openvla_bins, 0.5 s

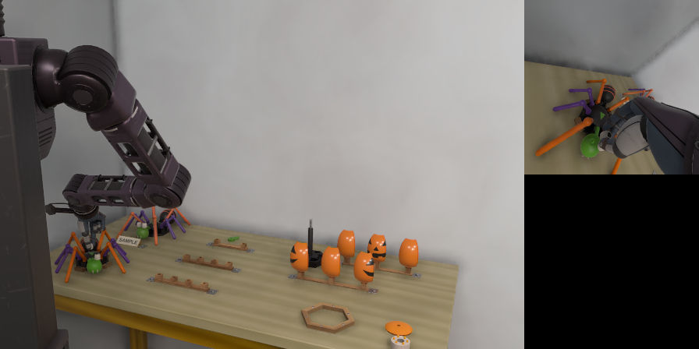R -463 186 1409, 4 97 25, -15 -24 96, 8, tips 13 28 105, 19 49 105, 5 49 106, -9 36 48, -18 35 44. Base. Camera 611, 0 -97 -24

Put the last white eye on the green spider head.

127 142 130 129 129 127 0 128 128 128 128 128 128 128 128 128 128 128 128 128 128 128 128 128 128
